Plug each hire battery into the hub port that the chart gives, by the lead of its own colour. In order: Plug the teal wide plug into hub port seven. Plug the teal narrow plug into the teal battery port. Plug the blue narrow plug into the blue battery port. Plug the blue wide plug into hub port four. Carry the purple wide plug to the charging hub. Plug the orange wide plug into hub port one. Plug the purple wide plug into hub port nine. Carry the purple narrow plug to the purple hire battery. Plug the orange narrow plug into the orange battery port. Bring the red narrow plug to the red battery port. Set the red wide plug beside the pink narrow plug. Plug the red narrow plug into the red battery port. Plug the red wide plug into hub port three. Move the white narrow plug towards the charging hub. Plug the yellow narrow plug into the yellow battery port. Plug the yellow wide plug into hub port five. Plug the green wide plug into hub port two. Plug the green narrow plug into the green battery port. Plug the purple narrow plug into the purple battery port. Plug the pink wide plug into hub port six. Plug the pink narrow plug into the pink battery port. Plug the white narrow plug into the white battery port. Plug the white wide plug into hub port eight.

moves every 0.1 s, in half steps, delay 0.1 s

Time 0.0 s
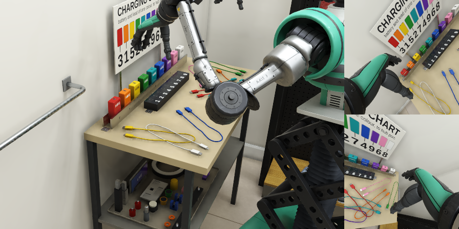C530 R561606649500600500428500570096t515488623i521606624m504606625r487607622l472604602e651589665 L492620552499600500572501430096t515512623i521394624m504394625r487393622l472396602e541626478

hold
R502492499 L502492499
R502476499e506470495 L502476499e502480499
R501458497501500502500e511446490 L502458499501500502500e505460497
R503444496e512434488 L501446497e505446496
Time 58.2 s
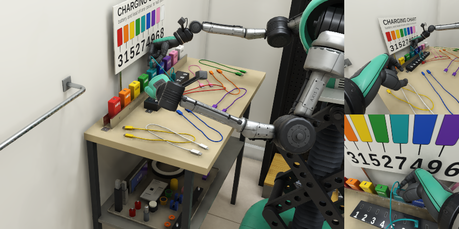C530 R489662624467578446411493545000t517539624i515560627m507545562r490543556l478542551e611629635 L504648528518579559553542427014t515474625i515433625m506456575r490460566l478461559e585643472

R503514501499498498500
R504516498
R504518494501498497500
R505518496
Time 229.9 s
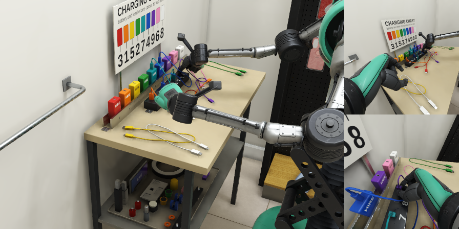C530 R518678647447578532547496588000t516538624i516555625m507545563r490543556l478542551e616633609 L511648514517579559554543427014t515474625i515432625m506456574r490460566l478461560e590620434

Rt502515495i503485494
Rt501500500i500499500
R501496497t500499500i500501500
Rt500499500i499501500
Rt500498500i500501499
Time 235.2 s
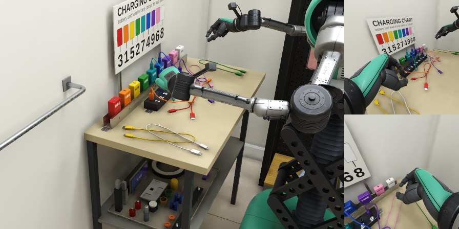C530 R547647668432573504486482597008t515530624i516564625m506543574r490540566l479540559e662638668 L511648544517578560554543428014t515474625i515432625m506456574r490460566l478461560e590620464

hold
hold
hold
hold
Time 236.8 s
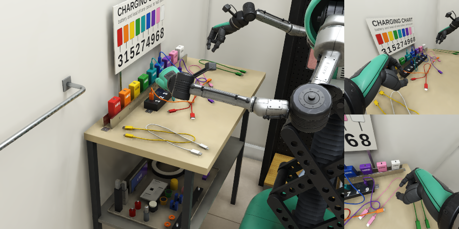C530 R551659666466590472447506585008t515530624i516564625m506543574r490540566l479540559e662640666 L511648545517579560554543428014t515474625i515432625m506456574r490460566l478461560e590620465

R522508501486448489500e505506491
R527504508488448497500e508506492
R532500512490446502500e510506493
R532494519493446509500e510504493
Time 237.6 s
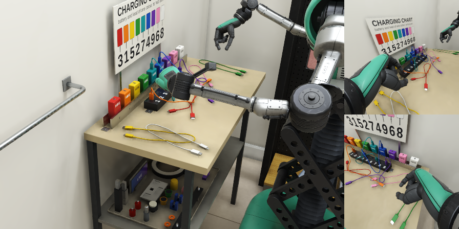C530 R564659671493585447404508525008t515530624i516564625m506543574r490540566l479540559e665643662 L511648545517578560554543428014t515474625i515432625m506456574r490460566l478461560e590620465

R528478529501466537500e508502494
R525476528502470539500e508504494
R523478527503476536500
R520478526505482533500
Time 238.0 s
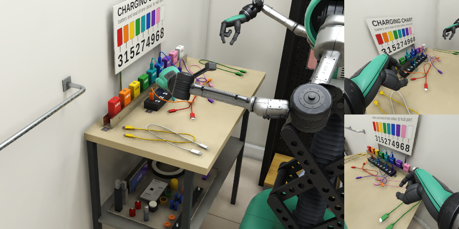C530 R569653677483582445402481501008t515530624i516564625m506543574r490540566l479540559e667643661 L511648545517579560554543428014t515474625i515432625m506456574r490460566l478461560e590620465

R517480523506486530500
R515484520504490524500
R511488515502494519500
R507492510501496513500
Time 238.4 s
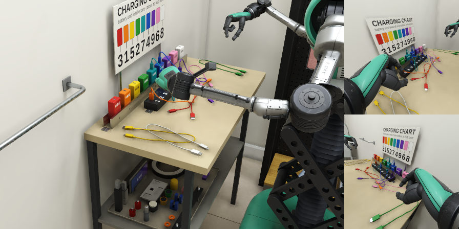C530 R572650681472580446408462491008t515530624i516564625m506543574r490540566l479540559e668644660 L511648545517579560554543428014t515474624i515432625m506456574r490460566l478461560e590620465

hold
hold
Lt500499500
L503500501499494498500t500497499i500502499
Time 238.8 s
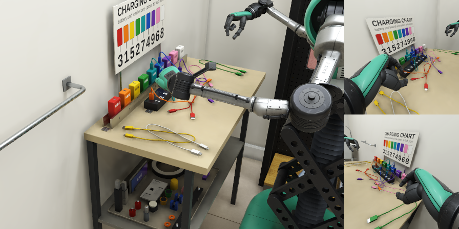C530 R573649682470579446410458490008t515530624i516564625m506543574r490540566l479540559e668644660 L511648545517579560554543428014t515474624i515432625m506456574r490460566l478461560e590620465

L506498504498488496500t500491498i501508498m500500498r500500498l501500498
L511496506498480494500t500498500i500502500m500500501r499500500l501500499
L515496509495472493500t501492498i501507498m500500499r500500499l500500498
L518496512492466492500t501486496i502513496m500500497r500500497l500500497
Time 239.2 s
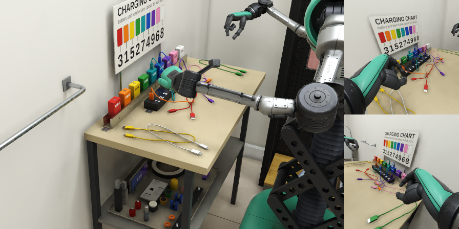C530 R573649682470579446410458490008t515530624i516564625m506543574r490540566l479540559e668644660 L512648546513579560563540433007t515468624i516437624m506457574r490460565l479461559e593618462

L520496511492464492500t499504501i499497501m500500501r500500501l500500501
L518496512494464492500m500500502
L519498514494466492500r500500502l500500502
L519500518495470493500t500505501
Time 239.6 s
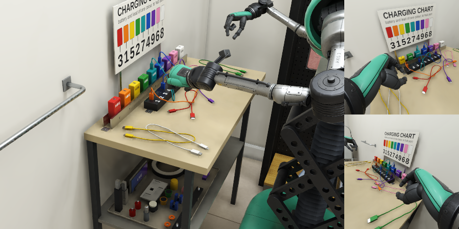C530 R573649682470579446410458490008t515530624i516564625m506543574r490540566l479540559e668644660 L515647548502582558580533450008t515469624i515436625m506456574r490460566l479461559e597606454

L519502524499476494500
L519504522499480494500e510520502
L519506524499476492500e524566511
L524510535499468492500e534606529
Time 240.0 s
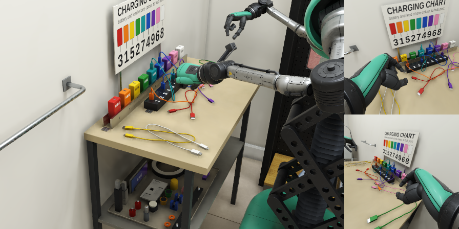C530 R573649682470579446410459490008t515530624i516564625m506543574r490540566l479540559e668644660 L519648553497583556589528464011t515472625i515435625m506456574r490460566l478461559e596599452

L529514546499462492500e536628548
L531512552499462492500e532622563
L531514552498462490500
L535516555498464490500
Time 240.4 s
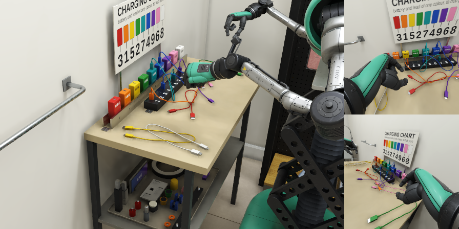C530 R573649682470579446410459490008t515530624i516564625m506543574r490540566l479540559e668644660 L526651562488583554597522488012t515472625i515435625m506456574r490460566l478461559e603623461

L537520560500464489500
L540526568500464489500
L544530577502464490500
L549534581502464490500e530562618
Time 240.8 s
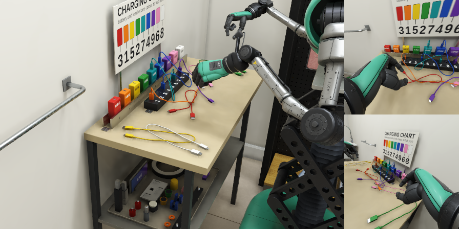C530 R573649682470579446410459490008t515530624i516564625m506543574r490540566l479540559e668644660 L534656576481585550598513515012t515472625i515435625m506456574r490460566l478461559e608643481

L549534583502462490500e530548618
L548534584502464490500e520532611
L544536577502468490500e505518592
L536540563503472492500e484508564
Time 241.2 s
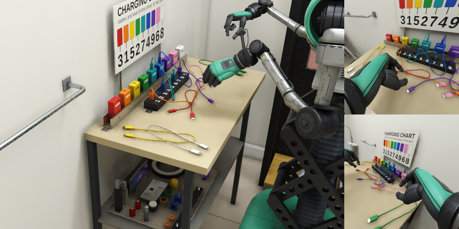C530 R573649682470579446410459490008t515530624i516564625m506543574r490540566l479540559e668644660 L544664593474585546591506540012t515472625i515435625m506456574r490460566l478461559e614654505

L525544543502478495500e472502536
L511548521500486496500e472498510
L503544507501492497500e480496498
L500534500501496497500e491498495
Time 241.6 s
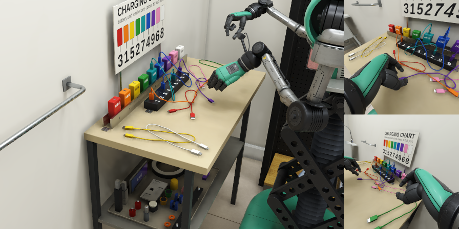C530 R573649682470579446410459490008t515530624i516564625m506543574r490540566l479540559e668644660 L548673601471585543585502553012t515472625i515435625m506456574r490460566l478461559e609654515

L502520499e500500496
hold
L500502500500500500500
hold
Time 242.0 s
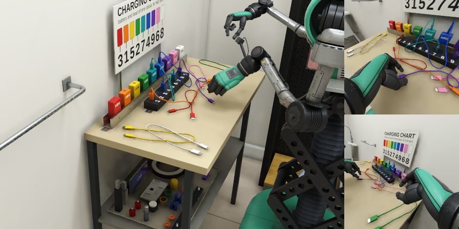C530 R573649682470579446410458490008t515530624i516564625m506543574r490540566l479540559e668644660 L548677601471585543584501554012t515472625i515435625m506456574r490460566l478461559e608654514

hold
hold
L497506497
L495514493499502498500
L492522491
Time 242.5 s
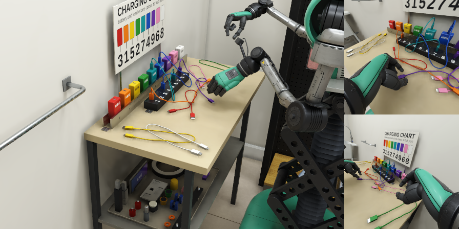C530 R573649682470579446410458490008t515530624i516564625m506543574r490540566l479540559e668644660 L548678601471585543584501554012t515472625i515435625m506456574r490460566l478461559e609654514

L489528490499504498500
L492526492499504498500
L496520495
L499516498
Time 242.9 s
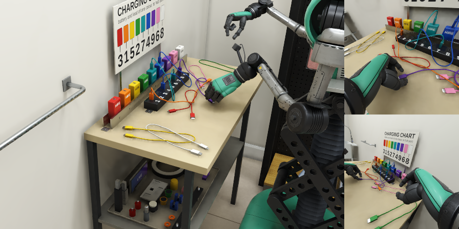C530 R573649682470579446410459490008t515530624i516564625m506543574r490540566l479540559e668644660 L546684599473586543585500552012t515472625i515435625m506456574r490460566l478461559e608654511

L500514500
L500510500
L500506500
hold
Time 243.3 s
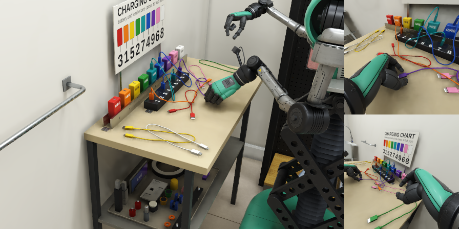C530 R573649682470579446410458490008t515530624i516564625m506543574r490540566l479540559e668644660 L546686599473586543585500552011t515472624i515435625m506456574r490460566l478461559e609654511

R500500500
hold
Li500499500
Lt499497500i500502500
L500504500t499495500i500504500
L500502500
Lt499494500i500504500
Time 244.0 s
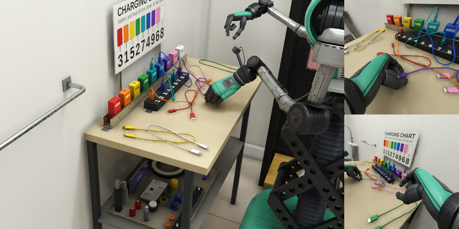C530 R573649682470579446410458490008t515530624i516564625m506543574r490540566l479540559e668644660 L546686599474586544585500552009t516471625i515436625m506456574r490460566l478461559e609654511

Lt499494499i501504500
Lt499494499i501504500
Lt499495499i501505500
L497500499500502500500t499497499i500503499
